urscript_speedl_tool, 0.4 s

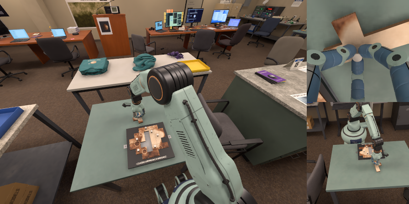R -111 632 473, -1 100 0, 51 0 86, 6, tips 0 -11 146, 9 4 146, -11 6 146. Base. Camera 663, 0 71 70, 100 0 0

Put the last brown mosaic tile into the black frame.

speedl(in_tool([0.000, 0.000, -0.037, 0.00, 0.00, 0.00]), a=5)
rq_move(243)
set_thumb([0.000, 0.006, -0.005])
set_index([-0.004, -0.001, -0.003])
set_middle([0.005, -0.003, -0.002])
set_base([0.000, 0.000, 0.000])
